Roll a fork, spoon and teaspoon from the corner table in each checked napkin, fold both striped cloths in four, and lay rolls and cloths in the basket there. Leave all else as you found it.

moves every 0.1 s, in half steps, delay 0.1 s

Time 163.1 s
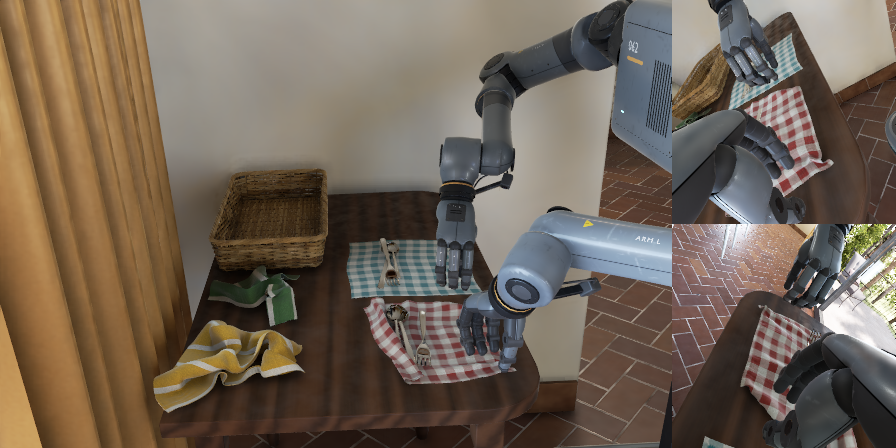C524 R550652527500600500476500403029t517524624i526570625m506569625r485570621e591584629 L553652464500600500527500404030t517477624i526431624m506430624r485430621e634588400

R436482538500506500500 L446482466498494500500
R435488532500506500500 L446488468498494500500
R437494526500506500500e481480494 L448492470500494500500
R436498520500506500500 L449496474500494500500
R437498515 L449498478500496500500
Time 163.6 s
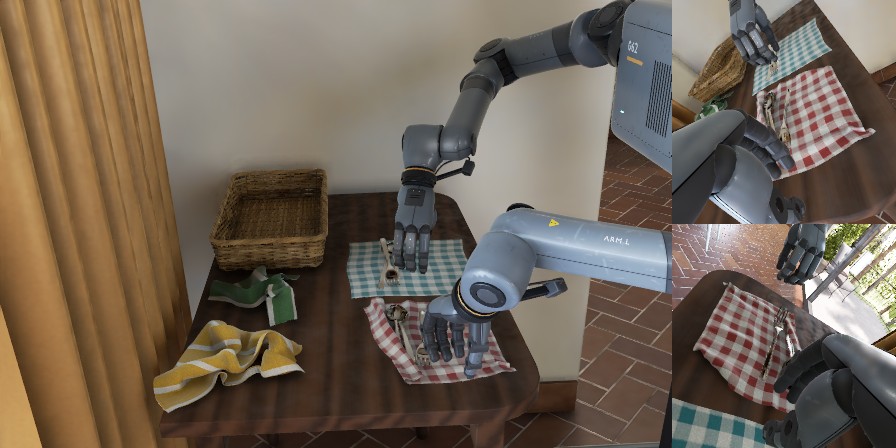C524 R532649536500600500471500404029t517524624i526570625m506569625r485570621e588577630 L538649455500600500532500405030t517477624i526431624m506430624r485430621e626589401

R437500511500502500500 L448500482
R437502509500504500500 L446502484498496500500
R434504508 L444504484
R438506505 L448506488500498502500
R462504502500502502500 L467504494500498502500
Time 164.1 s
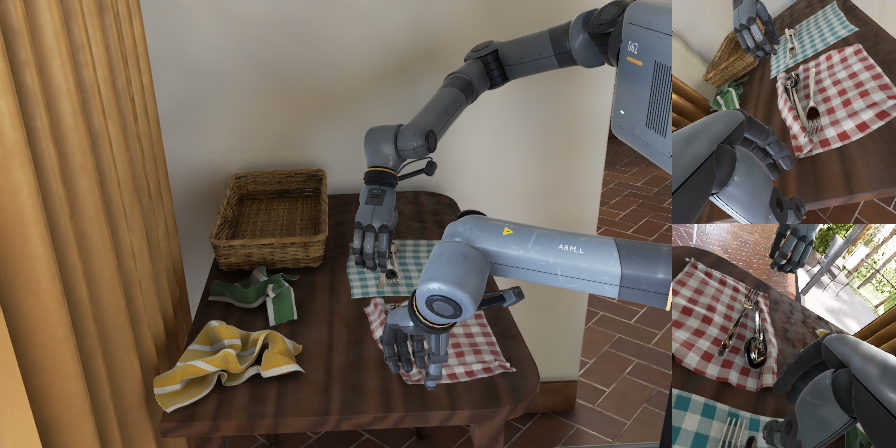C524 R515650538500600500468500405029t517524624i526570625m506569625r485570621e581577624 L524649450501600499535499406030t517477624i526431624m506430624r485430621e615592405

R488500501 L490502497
hold
R502498500
R500502496
R495504478500492500500
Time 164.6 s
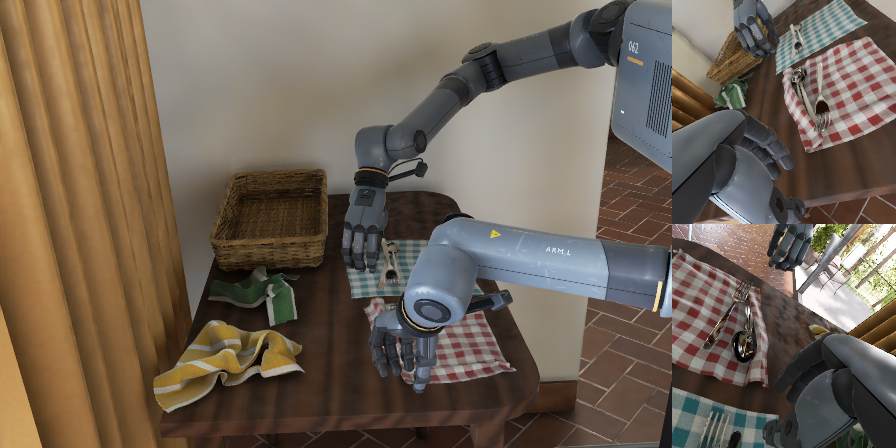C524 R512650539499600500467500405029t517524624i526570625m506569625r485570621e579577621 L521650450500600500536500407030t517477624i526431624m506430624r485430621e612592407

R493504461500484500500
R492506453500482500500
R493510455500482500500
R493512457502484500500
R493514459502486500500
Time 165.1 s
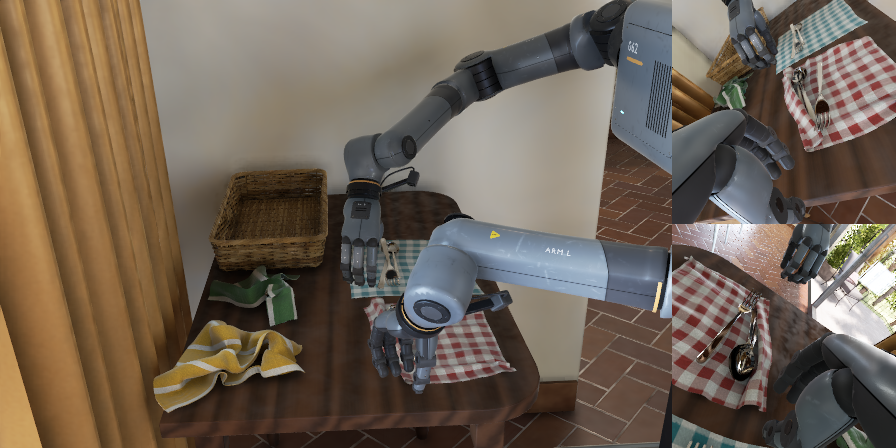C524 R510652528500600500481500402029t517524624i526570625m506569625r485570621e574580613 L521650449500600500536500407030t517477624i526431624m506430624r485430621e612592407

R495520460500486500500
R495524460500488500500e485508457
R498528462500490500500
R498528466502490502500
R500518480
